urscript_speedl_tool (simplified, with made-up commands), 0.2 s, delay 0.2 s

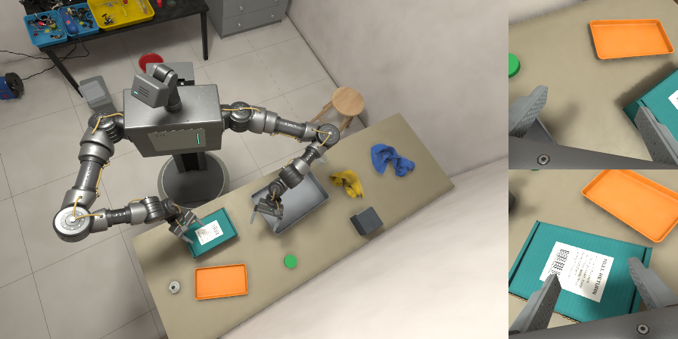R -91 1203 127, 57 74 -35, -52 0 -85, 78. L 212 1180 165, -19 72 -67, -96 0 27, 100. Base. Camera 1367, 13 93 34, 99 -14 0

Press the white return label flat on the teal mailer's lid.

right: speedl(in_tool([-0.041, 0.152, -0.154, 0.15, 0.04, -0.11]), a=5)
right: rq_move(0)
left: speedl(in_tool([0.000, 0.000, 0.000, 0.00, 0.00, 0.00]), a=5)
left: rq_move(22)
set_base([0.000, 0.000, 0.00])
